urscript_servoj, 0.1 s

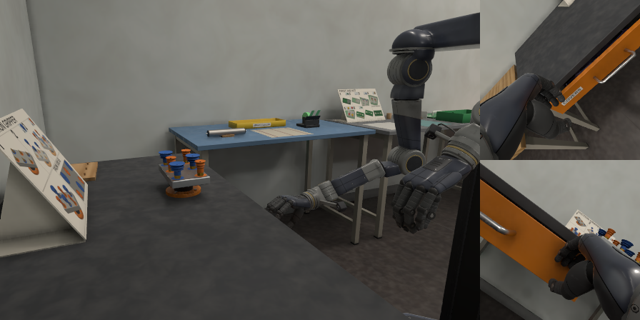R joints 21 -2 -6 68 120 -33 -127, 549 -208 778, 72 17 -67, 65 15 74, 32, tips 15 23 124, 21 70 126, 4 70 125, -13 71 122, -27 73 109. L joints 61 68 -102 119 30 -65 57, 459 160 936, 8 -1 -100, -98 17 -8, 32, tips 15 -23 124, 21 -70 125, 4 -70 125, -12 -71 122, -28 -73 109. Torso joints 611. Base. Camera 1007 571 1213, -39 -89 -25, -92 40 0
servoj([0.3630, -0.0277, -0.1031, 1.1946, 2.0868, -0.5673, -2.2134]) # right
rq_move(169) # right
set_thumb([0.015, 0.023, 0.124]) # right
set_index([0.021, 0.070, 0.126]) # right
set_middle([0.004, 0.070, 0.125]) # right
set_ring([-0.013, 0.071, 0.122]) # right
set_little([-0.027, 0.073, 0.109]) # right
servoj([1.0703, 1.1829, -1.7847, 2.0761, 0.5316, -1.1417, 1.0009]) # left
rq_move(171) # left
set_thumb([0.015, -0.023, 0.124]) # left
set_index([0.021, -0.070, 0.125]) # left
set_middle([0.004, -0.070, 0.125]) # left
set_ring([-0.012, -0.071, 0.122]) # left
set_little([-0.028, -0.073, 0.109]) # left
set_torso([0.611])
set_base([0.000, 0.000, 0.0000])

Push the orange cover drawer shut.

servoj([0.3452, 0.0103, -0.1268, 1.1446, 2.2181, -0.5312, -2.3194]) # right
rq_move(167) # right
set_ring([-0.013, 0.073, 0.122]) # right
rq_move(172) # left
set_index([0.021, -0.071, 0.125]) # left
set_ring([-0.013, -0.071, 0.122]) # left
set_base([0.000, 0.000, -0.0001])
